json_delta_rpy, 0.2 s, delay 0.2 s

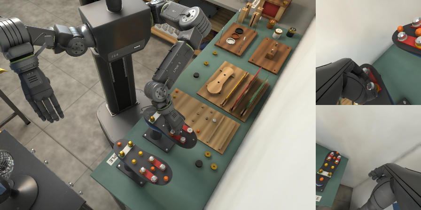R 433 -368 476, 0 0 -100, 100 0 0, 81, tips 13 -10 103, 18 89 104, 3 90 105, -11 90 102, -24 88 86. L 574 -35 199, -1 1 -100, -94 -34 0, 5, tips 13 -26 105, 13 -51 105, 6 -36 56, -8 -34 51, -18 -33 46. Base. Camera 891 -315 1015, -47 30 -83, 52 85 2

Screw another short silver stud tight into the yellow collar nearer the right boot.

{"left": {"position": {"x": -0.4, "y": -0.8, "z": -0.5}, "rotation": {"roll": 0.1, "pitch": 0.3, "yaw": -23.0}, "grip": 0.00, "middle": {"middle_x": 0.1, "middle_y": -0.6, "middle_z": -1.6}, "ring": {"ring_x": 0.1, "ring_y": -0.4, "ring_z": -1.4}, "little": {"little_x": -0.4, "little_y": -1.1, "little_z": -1.2}}}
